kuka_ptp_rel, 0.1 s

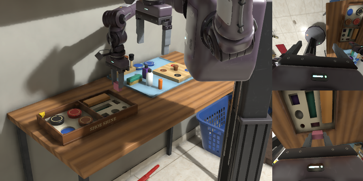R joints 82 66 -96 120 -80 -9 108, 379 -264 109, 0 0 -100, 59 -81 0, 37. L joints 163 43 -106 136 -75 61 -145, 272 131 418, 0 0 -100, 52 -85 0, 110. Torso joints 763. Base. Camera 366 1067 734, -5 -89 -44, -100 5 1

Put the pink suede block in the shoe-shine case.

R: PTP_REL {A1 0.30, A2 -1.46, A3 -1.71, A4 -0.62, A5 1.26, A6 -0.81, A7 0.17}
R: GRIP(34.3)
L: PTP_REL {A1 -0.02, A2 0.05, A3 0.04, A4 0.09, A5 0.05, A6 -0.02, A7 0.10}
